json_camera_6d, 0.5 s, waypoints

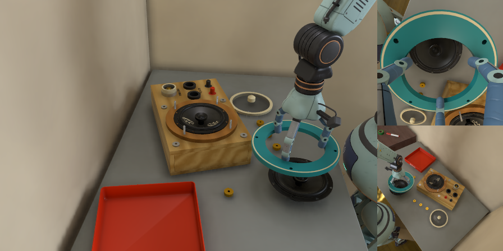R 261 41 879, -1 82 58, -100 -4 3, 112, tips 0 -64 146, 56 32 147, -55 32 147. Base. Camera 688, 1 -82 -58
{"arm": {"position": [0.261, 0.041, 0.879], "rotation": [-0.048, 0.577, -0.815, -0.999, -0.037, 0.032], "gripper": 0.112, "thumb": [0.000, -0.064, 0.146], "index": [0.056, 0.032, 0.147], "middle": [-0.055, 0.032, 0.147]}, "base": [0.000, 0.000, 0.000]}

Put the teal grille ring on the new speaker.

{"arm": {"position": [0.287, 0.077, 0.879], "rotation": [-0.046, 0.573, -0.818, -0.999, -0.032, 0.035], "gripper": 0.142, "thumb": [0.000, -0.092, 0.137], "index": [0.097, 0.053, 0.126], "middle": [-0.096, 0.053, 0.126]}, "base": [0.000, 0.000, 0.000]}
